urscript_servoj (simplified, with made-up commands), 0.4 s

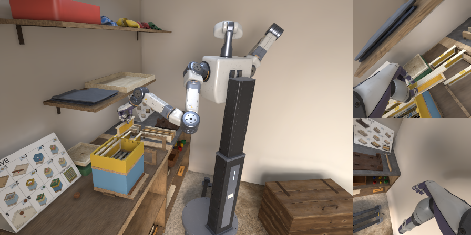R joints 1 140 -38 122 -28 7 155, 412 -470 462, 0 0 -100, 100 0 0, 96, tips 15 -12 123, 21 106 124, 4 106 125, -13 107 122, -28 104 102. L joints -46 22 69 126 47 -74 12, 193 606 328, 1 3 -100, -72 -69 -3, 2, tips 15 -34 124, 16 -59 126, 7 -44 65, -10 -41 58, -22 -41 52. Torso joints 927. Base. Camera -990 971 835, 80 -49 -36, -50 -86 5
right: servoj([0.0233, 2.4442, -0.6570, 2.1373, -0.4828, 0.1201, 2.7043])
right: rq_move(0)
right: set_thumb([0.015, -0.012, 0.123])
right: set_index([0.021, 0.106, 0.124])
right: set_middle([0.004, 0.106, 0.125])
right: set_ring([-0.013, 0.107, 0.122])
right: set_little([-0.028, 0.104, 0.102])
left: servoj([-0.8078, 0.3924, 1.2104, 2.2068, 0.8158, -1.2949, 0.2173])
left: rq_move(249)
left: set_thumb([0.015, -0.034, 0.124])
left: set_index([0.016, -0.059, 0.126])
left: set_middle([0.007, -0.044, 0.065])
left: set_ring([-0.010, -0.041, 0.058])
left: set_little([-0.022, -0.041, 0.052])
set_torso([0.927])
set_base([0.000, 0.000, 0.0000])

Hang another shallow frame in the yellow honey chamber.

right: servoj([0.0230, 2.4452, -0.6571, 2.1376, -0.4828, 0.1201, 2.7044])
left: servoj([-0.8502, 0.3689, 1.4205, 1.9796, 1.0303, -1.2713, -0.0841])
left: rq_move(255)
left: set_thumb([0.016, -0.041, 0.122])
left: set_index([0.017, -0.051, 0.123])
left: set_little([-0.021, -0.040, 0.053])
set_base([0.000, 0.000, 0.0001])
